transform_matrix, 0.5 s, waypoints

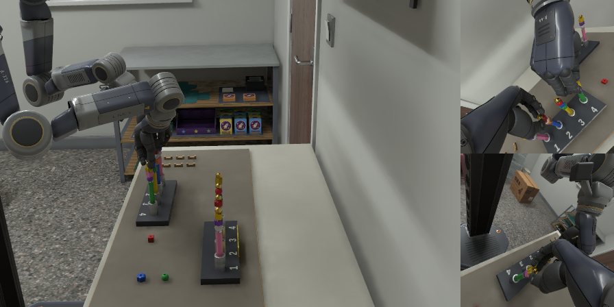R 412 -83 937, 0 0 -100, -50 86 0, 11, tips 15 34 124, 23 61 125, 6 59 125, -10 40 66, -22 39 60. L 413 30 937, 0 0 -100, -98 20 0, 8, tips 15 -34 125, 24 -56 126, 6 -57 126, -10 -40 66, -22 -39 60. Base. Camera 631 -1271 1462, -1 92 -39, 100 0 -3
right matrix: -0.863 -0.505 0.001 0.412 -0.505 0.863 -0.002 -0.083 0.001 -0.002 -1.000 0.937; gripper: 0.011; thumb: 0.015 0.034 0.124; index: 0.023 0.061 0.125; middle: 0.006 0.059 0.125; ring: -0.010 0.040 0.066; little: -0.022 0.039 0.060
left matrix: -0.203 -0.979 0.000 0.413 -0.979 0.203 0.003 0.030 -0.003 0.000 -1.000 0.937; gripper: 0.008; thumb: 0.015 -0.034 0.125; index: 0.024 -0.056 0.126; middle: 0.006 -0.057 0.126; ring: -0.010 -0.040 0.066; little: -0.022 -0.039 0.060
base: 0.000 0.000 0.000

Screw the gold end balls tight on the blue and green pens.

right matrix: -0.989 0.149 -0.003 0.411 0.149 0.989 0.002 -0.083 0.003 0.001 -1.000 0.937; gripper: 0.009; thumb: 0.015 0.033 0.125; index: 0.023 0.052 0.125; little: -0.021 0.039 0.060
left matrix: -0.770 -0.638 -0.004 0.413 -0.638 0.770 -0.004 0.030 0.005 0.000 -1.000 0.937; gripper: 0.000; thumb: 0.016 -0.049 0.119; index: 0.022 -0.048 0.123; middle: 0.006 -0.051 0.123; ring: -0.010 -0.040 0.063; little: -0.021 -0.039 0.057
base: -0.001 0.000 0.000
